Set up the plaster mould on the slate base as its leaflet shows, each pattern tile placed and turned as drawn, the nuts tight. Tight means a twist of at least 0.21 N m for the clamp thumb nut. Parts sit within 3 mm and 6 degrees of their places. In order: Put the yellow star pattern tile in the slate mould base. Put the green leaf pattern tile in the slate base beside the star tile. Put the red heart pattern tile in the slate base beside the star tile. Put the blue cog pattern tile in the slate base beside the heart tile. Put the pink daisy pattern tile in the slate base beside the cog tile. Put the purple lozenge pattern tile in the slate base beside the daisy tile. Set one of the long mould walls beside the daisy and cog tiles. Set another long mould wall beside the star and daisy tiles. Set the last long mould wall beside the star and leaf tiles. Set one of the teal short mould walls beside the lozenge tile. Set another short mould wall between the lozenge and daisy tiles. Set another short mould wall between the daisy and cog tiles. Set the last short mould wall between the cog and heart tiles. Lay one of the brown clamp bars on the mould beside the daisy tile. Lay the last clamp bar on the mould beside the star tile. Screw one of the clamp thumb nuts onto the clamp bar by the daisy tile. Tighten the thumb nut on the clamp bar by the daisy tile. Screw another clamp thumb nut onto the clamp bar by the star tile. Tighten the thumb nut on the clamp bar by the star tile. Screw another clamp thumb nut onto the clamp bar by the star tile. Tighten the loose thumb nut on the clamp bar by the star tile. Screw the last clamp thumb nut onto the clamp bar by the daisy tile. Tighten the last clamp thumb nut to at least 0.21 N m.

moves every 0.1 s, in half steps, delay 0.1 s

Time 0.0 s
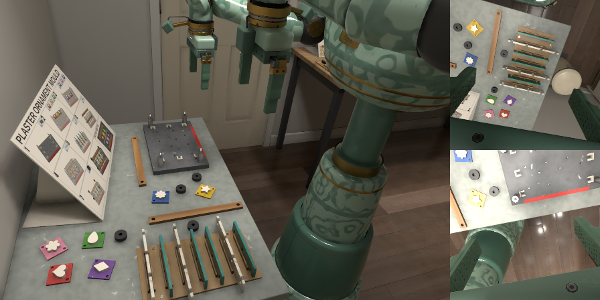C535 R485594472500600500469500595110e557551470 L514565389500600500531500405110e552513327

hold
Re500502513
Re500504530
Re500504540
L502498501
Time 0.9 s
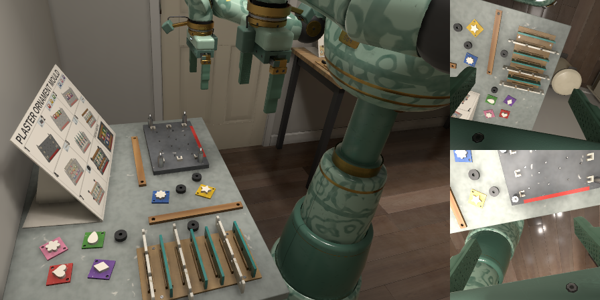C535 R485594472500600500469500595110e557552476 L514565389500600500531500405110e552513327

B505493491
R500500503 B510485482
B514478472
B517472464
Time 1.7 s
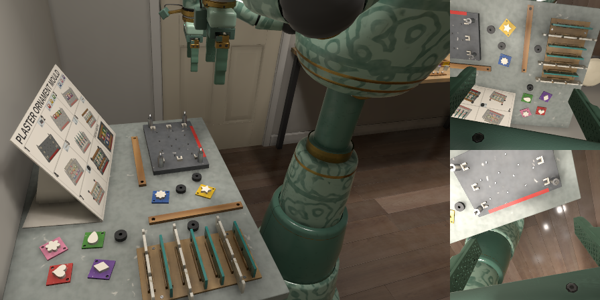C535 R478594506500600500486500599110e550552495 L493565419499600500515500401110e523513349

B527455444
B526457447
B525459449
B523462453
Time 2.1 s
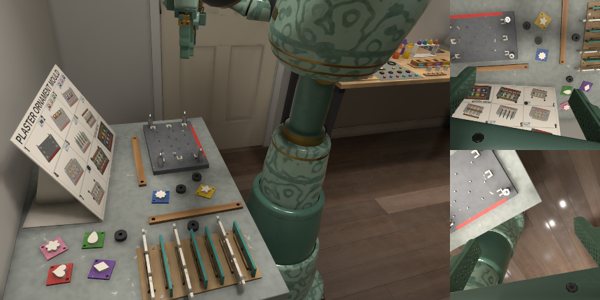C535 R476595539500600499503501600110e546552516 L476565452500600500498500400110e495513377

B520467459
B517472466
B513479473
B508487483
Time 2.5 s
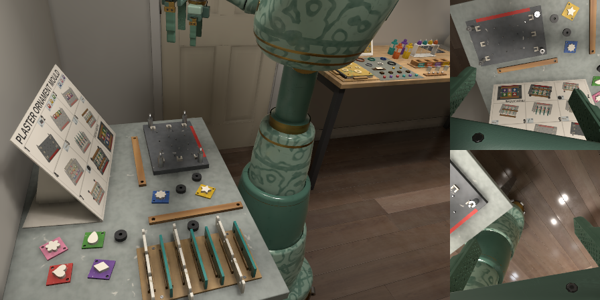C535 R479595563500600499514501599110e545552533 L469565476500600500487500401110e477513401

hold
hold
hold
hold
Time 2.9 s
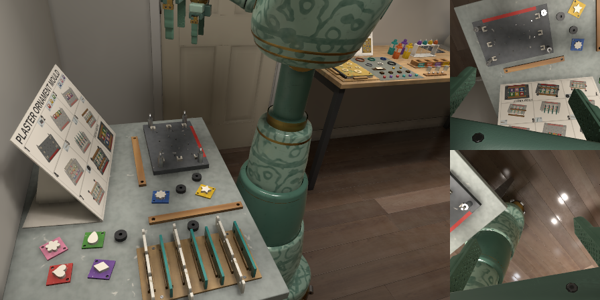C535 R480594566500600500516500599110e545552537 L468565479499600500485500401110e473513407

hold
hold
hold
hold
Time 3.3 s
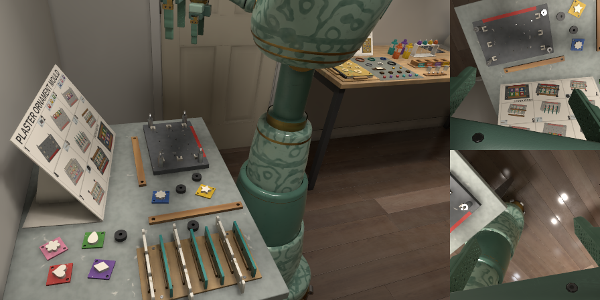C535 R480595567500600500516501599110e545552537 L468565480500600500485500401110e473513407

hold
hold
R503500512 L505488494500500500460
R505500526 L514476478500504500460
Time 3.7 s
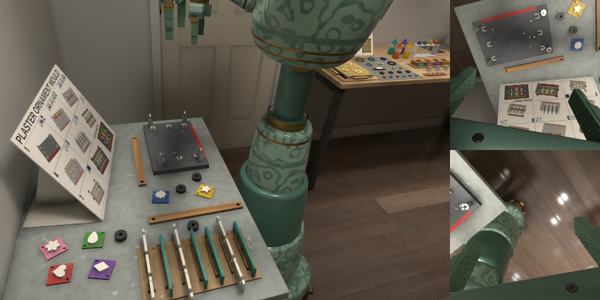C535 R480594566500600500516500599110e545552537 L468564479500600500485500401110e473513407

R507498543 L532476449500516500460
R509498557 L549486419500528500474
R511498559e499496537 L559504404500544500500
R510500550 L558524401498558499500
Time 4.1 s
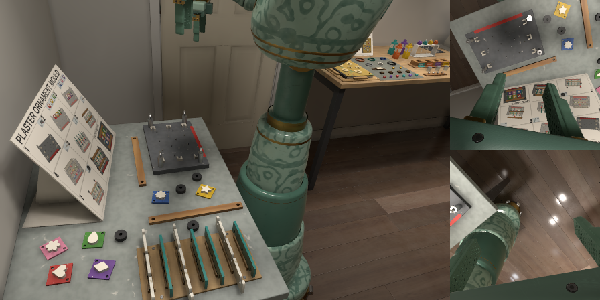C535 R481594577500600499516501599110e544551541 L476560467499600501470500405045e474510397

R507500533 L554550410498564499500e565538411
R504500521 L548574421498566499500
R503498510 L541592433498566499500
L533600447500566500500
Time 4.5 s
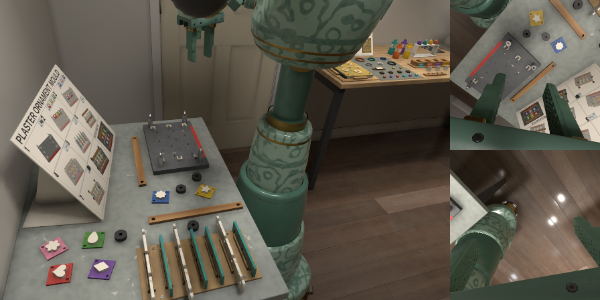C535 R482594583500600499516501599110e544551546 L487573448500600500429500429045e488517377

L527608458500566500500
L521612466500566500500
L518614473502564501500
L514616478502564501500
